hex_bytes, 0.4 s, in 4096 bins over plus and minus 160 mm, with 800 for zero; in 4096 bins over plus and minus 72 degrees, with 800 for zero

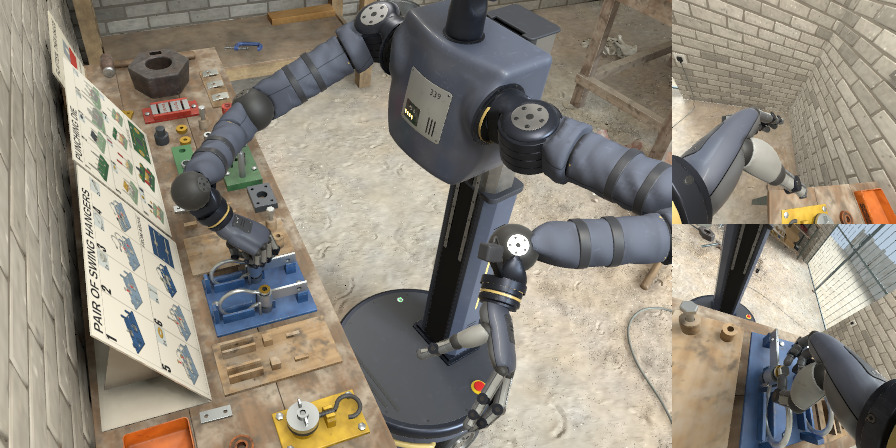R -141 965 896, 0 100 0, 100 1 -8, 8, tips 17 31 107, 18 63 108, 7 44 74, -9 40 66, -21 39 59. L 182 778 488, -73 61 -31, -49 -15 86, 96, tips 15 12 123, 21 -106 124, 4 -106 125, -13 -107 122, -28 -104 102. Base. Camera 1025, 2 69 72, 100 -3 0

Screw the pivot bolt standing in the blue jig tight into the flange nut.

8028008057FF80296AF028058047F18067E37F2800800800800800800800800800800800800800800800000800800800800800800800800800800800800800800800800800800
